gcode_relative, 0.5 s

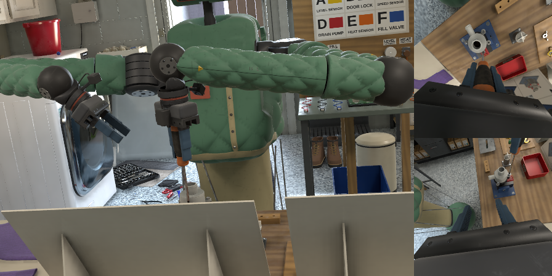R 552 -192 244, 0 71 -70, 100 0 0, 55. L 681 -13 219, 0 0 -100, 71 70 0, 29. Camera 1869 259 584, -95 -17 -27, -14 98 -12

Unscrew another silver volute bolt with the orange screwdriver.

T2 G91 G1 X0.8 Y0.3 Z-1.2 A0.0 B0.1 C57.3 S0.0
